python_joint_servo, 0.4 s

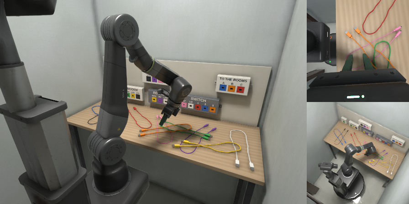R joints 21 21 100 24 71 -125, 386 -96 96, -2 42 -91, 100 6 1, 30. Torso joints 371. Base. Camera -345 -433 555, 81 43 -39, 46 -89 -2
arm.servo_j([0.365, 0.364, 1.750, 0.420, 1.238, -2.175])
arm.gripper.move(0.030)
torso.move(0.371)
base.move(0.000, 0.000, 0.000)

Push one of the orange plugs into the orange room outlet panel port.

arm.servo_j([0.168, 0.377, 1.761, 0.353, 1.327, -2.442])
